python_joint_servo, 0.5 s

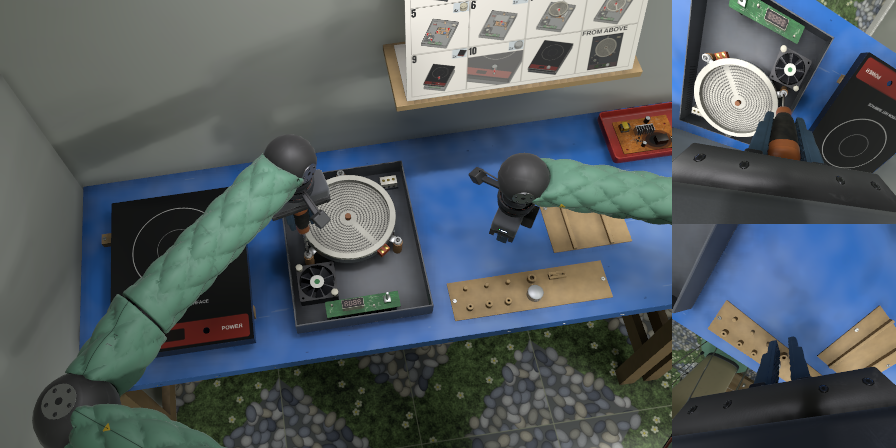R joints 54 41 -68 116 -116 99 20, 656 -120 118, 0 0 -100, 74 -67 0, 14. L joints 74 52 -80 107 80 -90 -121, 753 266 206, 0 0 -100, -9 100 0, 29. Torso joints 767. Base. Camera 105 317 1415, 46 -8 -89, -26 -96 -5
right.servo_j([0.942, 0.707, -1.184, 2.020, -2.020, 1.721, 0.345])
right.gripper.move(0.014)
left.servo_j([1.295, 0.910, -1.396, 1.867, 1.394, -1.573, -2.112])
left.gripper.move(0.029)
torso.move(0.767)
base.move(0.000, 0.000, 0.000)

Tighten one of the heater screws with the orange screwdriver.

left.servo_j([1.256, 0.907, -1.346, 1.868, 1.377, -1.591, -1.032])
left.gripper.move(0.000)
